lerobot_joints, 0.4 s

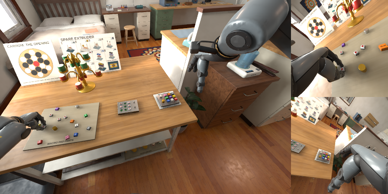R joints 58 70 -24 118 -110 97 -129, 493 -154 1142, 0 0 -100, 100 0 0, 96, tips 17 -13 122, 29 106 123, 6 107 125, -18 107 121. L joints -30 61 11 105 41 -44 35, 430 593 827, 4 1 -100, -91 -42 -4, 2, tips 17 -33 123, 24 -58 125, 6 -44 75, -13 -40 66. Torso joints 649. Camera 130 6 1405, 69 5 -72, 7 -100 0
{"right_j1.pos": 58.2, "right_j2.pos": 70.1, "right_j3.pos": -24.1, "right_j4.pos": 118.3, "right_j5.pos": -110.3, "right_j6.pos": 97.2, "right_j7.pos": -129.1, "right_grip.pos": 100, "right_thumb_x.pos": 16.8, "right_thumb_y.pos": -12.7, "right_thumb_z.pos": 121.9, "right_index_x.pos": 29.1, "right_index_y.pos": 105.9, "right_index_z.pos": 123.5, "right_middle_x.pos": 5.6, "right_middle_y.pos": 107.0, "right_middle_z.pos": 124.6, "right_ring_x.pos": -18.0, "right_ring_y.pos": 106.8, "right_ring_z.pos": 121.1, "left_j1.pos": -29.5, "left_j2.pos": 61.4, "left_j3.pos": 11.5, "left_j4.pos": 105.3, "left_j5.pos": 41.0, "left_j6.pos": -44.1, "left_j7.pos": 35.2, "left_grip.pos": 2, "left_thumb_x.pos": 16.6, "left_thumb_y.pos": -32.8, "left_thumb_z.pos": 123.2, "left_index_x.pos": 24.5, "left_index_y.pos": -58.1, "left_index_z.pos": 125.2, "left_middle_x.pos": 5.6, "left_middle_y.pos": -43.8, "left_middle_z.pos": 74.7, "left_ring_x.pos": -13.1, "left_ring_y.pos": -40.2, "left_ring_z.pos": 66.3, "t1.pos": 649.5}

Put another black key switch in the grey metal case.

{"right_j1.pos": 58.2, "right_j2.pos": 70.1, "right_j3.pos": -24.1, "right_j4.pos": 118.3, "right_j5.pos": -110.3, "right_j6.pos": 97.2, "right_j7.pos": -129.1, "right_grip.pos": 100, "right_thumb_x.pos": 16.8, "right_thumb_y.pos": -12.7, "right_thumb_z.pos": 121.9, "right_index_x.pos": 29.1, "right_index_y.pos": 105.9, "right_index_z.pos": 123.5, "right_middle_x.pos": 5.6, "right_middle_y.pos": 107.0, "right_middle_z.pos": 124.6, "right_ring_x.pos": -18.0, "right_ring_y.pos": 106.8, "right_ring_z.pos": 121.1, "left_j1.pos": -29.6, "left_j2.pos": 61.5, "left_j3.pos": 11.7, "left_j4.pos": 105.4, "left_j5.pos": 41.1, "left_j6.pos": -44.2, "left_j7.pos": 35.2, "left_grip.pos": 0, "left_thumb_x.pos": 17.5, "left_thumb_y.pos": -35.1, "left_thumb_z.pos": 123.1, "left_index_x.pos": 23.7, "left_index_y.pos": -55.7, "left_index_z.pos": 124.8, "left_middle_x.pos": 5.6, "left_middle_y.pos": -43.8, "left_middle_z.pos": 73.2, "left_ring_x.pos": -13.1, "left_ring_y.pos": -40.2, "left_ring_z.pos": 65.3, "t1.pos": 649.5}
